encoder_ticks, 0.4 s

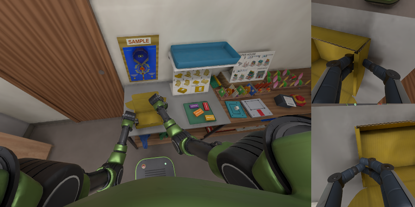R joints -21 16 75 -35 -101 -77, 536 -100 871, 0 7 -100, -7 100 7, 0, tips 0 -4 141, 12 0 143, -12 0 143. L joints -12 -3 93 -23 -88 -66, 478 144 831, 24 -31 -92, -9 94 -33, 2, tips 0 6 140, 12 -13 146, -12 -14 147. Torso joints 733. Base. Head -6 57. Camera 96 -5 1726, 54 -6 -84, -10 -99 0
1809,2235,2901,1650,901,1176,0,0,-4,141,12,0,143,-12,0,143,1910,2017,3101,1789,1052,1301,2,0,6,140,12,-13,146,-12,-14,147,733,0,0,2048,1983,2700

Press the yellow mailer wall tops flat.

1812,2236,2872,1652,922,1188,1,0,-10,142,12,7,147,-12,7,147,1910,2018,3100,1788,1046,1299,7,0,9,140,12,-16,146,-12,-17,147,732,0,0,2048,1984,2700
